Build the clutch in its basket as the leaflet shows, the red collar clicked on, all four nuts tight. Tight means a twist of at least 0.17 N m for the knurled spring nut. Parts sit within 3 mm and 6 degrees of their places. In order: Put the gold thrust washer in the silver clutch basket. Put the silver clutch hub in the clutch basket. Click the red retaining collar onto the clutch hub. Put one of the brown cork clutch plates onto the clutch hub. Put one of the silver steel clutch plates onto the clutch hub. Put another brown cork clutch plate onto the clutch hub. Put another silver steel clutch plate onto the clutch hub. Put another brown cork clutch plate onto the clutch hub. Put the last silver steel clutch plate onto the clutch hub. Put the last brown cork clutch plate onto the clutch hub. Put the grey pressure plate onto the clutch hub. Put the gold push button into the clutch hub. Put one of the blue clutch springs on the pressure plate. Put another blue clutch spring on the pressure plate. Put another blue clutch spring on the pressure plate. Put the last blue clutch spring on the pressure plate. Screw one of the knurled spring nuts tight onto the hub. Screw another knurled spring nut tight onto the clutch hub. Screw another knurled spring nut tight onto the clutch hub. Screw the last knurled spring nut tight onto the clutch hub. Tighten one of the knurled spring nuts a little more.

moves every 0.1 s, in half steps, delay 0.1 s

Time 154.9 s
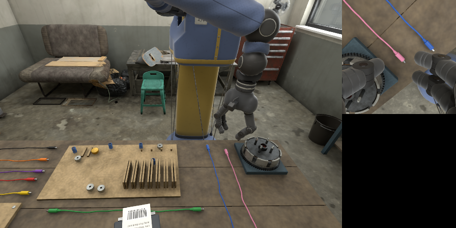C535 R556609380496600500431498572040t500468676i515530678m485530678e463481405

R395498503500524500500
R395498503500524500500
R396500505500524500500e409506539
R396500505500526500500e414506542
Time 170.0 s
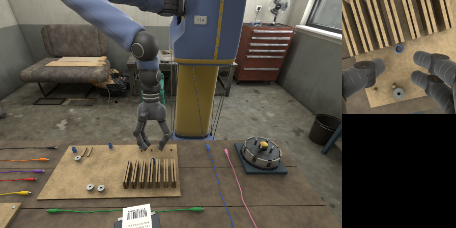C535 R485624375503597475405510529036t500470676i515529678m485528678e398488440

R502506501t500504500i500495500m500496500e492520502
R502514499m500495500e494530500
R501518498t500504500i500494500e494534500
R499518498t500504500i500495500m500495500e490538503
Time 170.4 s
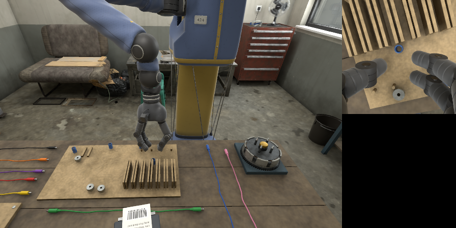C535 R485625375503597474405510529030t500473676i515525678m485526678e398490440

R501514498t500504500m500496500e494526502
R501516498i500497499m500498499
R503516497t500510497i500491497m500492498
R503516497t500502500i500498500m500498500
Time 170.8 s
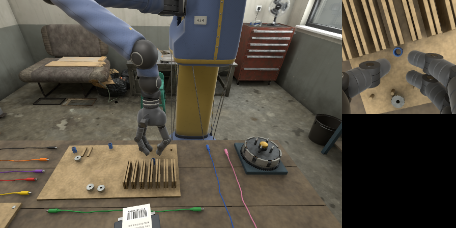C535 R485630374503597474405510529021t500477676i515521678m485521678e397496440

R501518498t500506498i500495499m500495499
R501518496t500496501i500504501m500503501
R503516495t500497501
R503514497t500496502i500504501
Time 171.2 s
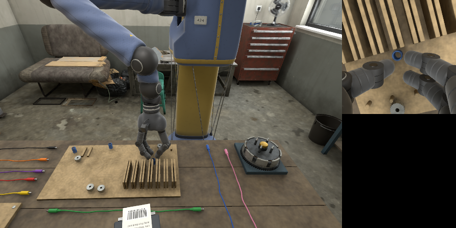C535 R485634373503597475405510529012t500482675i515516677m485517677e398498438

R502508499
hold
hold
R501498502t500504500i500496500m500497500
R502500499t500505500i500495500m500496500
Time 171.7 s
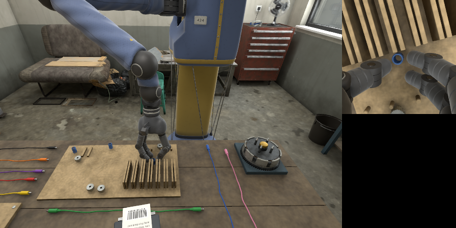C535 R485637372503597474405510529019t500478677i515520678m485520678e399500438

Rt500505500
Rt500505500i500495500m500496500
Rt500505500i500495500m500496500
Rt500501500i500500499m500496501
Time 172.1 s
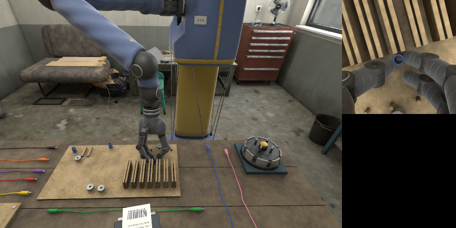C535 R485637372503597474405510529010t500484677i515515678m485516678e399500438

Ri500501499m500496500
R501498502t500499499m500495500
Rm500495500
Rt500503499i500499500m500499500
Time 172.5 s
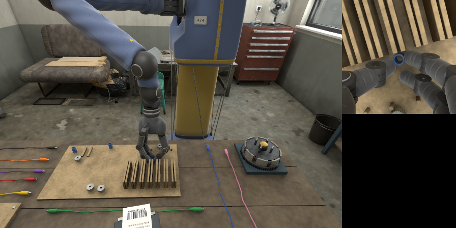C535 R485637372503597474405510529007t500484677i515516678m485511678e399500438

Rt500506498i500497499m500499499
Rt500508497i500495498m500497498
Rt500505499m500498499
hold
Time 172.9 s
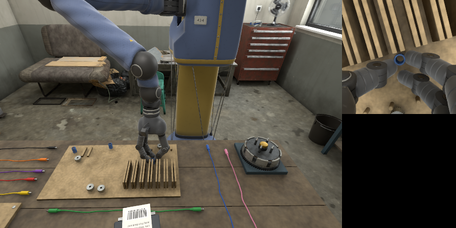C535 R485637372503597474405510529003t500487676i515516678m485508677e399500438

Rt500503499i500494498
R502494501t500504498
R502484506t500505498i500493498m500499499
R502474508
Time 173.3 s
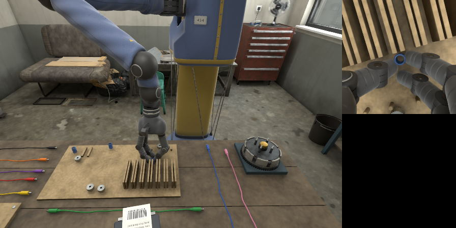C535 R485637372503597474405510529002t500487676i515516678m485507677e399500438

R503466512
R510460514m500499500
R531450515500502500500e507472496
R552446515500504500500t500505498i500492497e529464478
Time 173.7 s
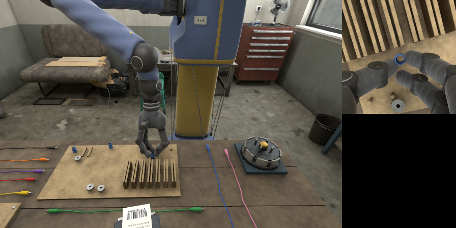C535 R486630374503597474405511529001t500488676i515516678m485506676e397497440

R575448517500506500500e546468463
R591452517501506502500
R599458515500506500500
R601464512500508500500t500506497i500491497m500499499
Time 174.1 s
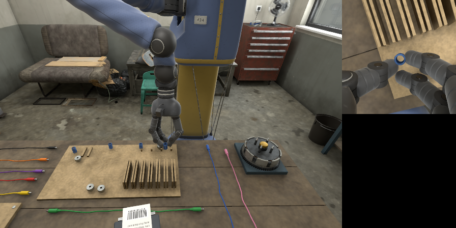C535 R501620377502596474406510533001t500488676i515516678m485505676e407489432

R601468514500508500500e584480444
R603472512500508500500t500506498e587478448
R603476512502508499500e592484450
R603478512502510499500
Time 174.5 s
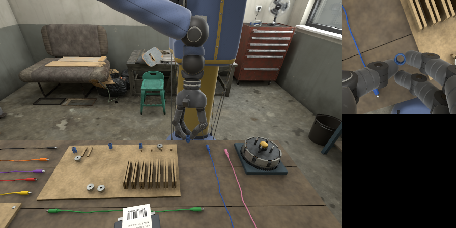C535 R522613380500596473408511539000t500488676i515516678m485504675e426484420

R606478509500510500500m500499500
R604482509500508500500t500507497i500490496
R606484509500508500500e604492464
R604486511500510500500
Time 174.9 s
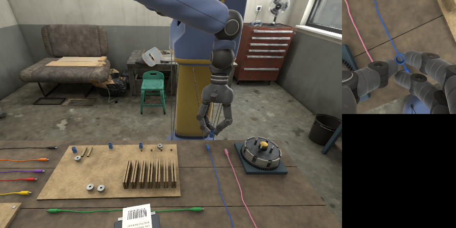C535 R545609382498597474411510545000t500488676i515516678m485504675e449481410

R606486511499510498500e610476477
R606488511499508498500e618462485
R606488509498508501500e617476487
R606492509500508500500e605500489
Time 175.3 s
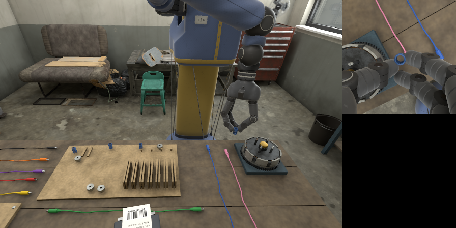C535 R568606384496597474415510552000t500488676i515516678m485504675e475475404

R603496508500506500500
R599498507499506498500
R589504507499506498500
R572510508e584498504
